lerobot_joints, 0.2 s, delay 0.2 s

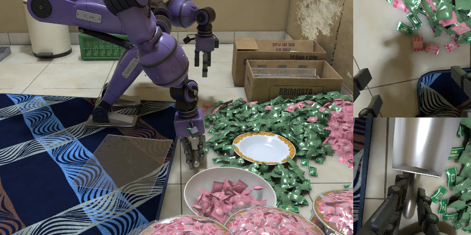R joints 23 64 -37 86 29 -27 -40, 340 -445 63, 17 -3 -99, 98 -7 17, 20. L joints 33 19 -21 110 6 -91 33, 400 100 164, 0 0 -100, 0 -100 0, 128. Torso joints 18. Camera 276 -1444 745, 0 88 -47, 100 0 0
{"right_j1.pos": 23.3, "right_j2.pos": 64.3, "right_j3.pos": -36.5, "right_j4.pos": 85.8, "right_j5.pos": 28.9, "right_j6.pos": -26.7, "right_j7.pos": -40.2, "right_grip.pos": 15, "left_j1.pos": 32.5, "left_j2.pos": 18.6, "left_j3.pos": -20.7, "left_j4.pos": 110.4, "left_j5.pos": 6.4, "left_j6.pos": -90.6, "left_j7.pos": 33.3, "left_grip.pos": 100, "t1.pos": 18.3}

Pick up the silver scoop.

{"right_j1.pos": 10.4, "right_j2.pos": 71.3, "right_j3.pos": -25.6, "right_j4.pos": 102.7, "right_j5.pos": 26.8, "right_j6.pos": -35.2, "right_j7.pos": -27.6, "right_grip.pos": 0, "left_j1.pos": 32.5, "left_j2.pos": 18.6, "left_j3.pos": -20.7, "left_j4.pos": 110.4, "left_j5.pos": 6.4, "left_j6.pos": -90.6, "left_j7.pos": 33.3, "left_grip.pos": 100, "t1.pos": 18.4}
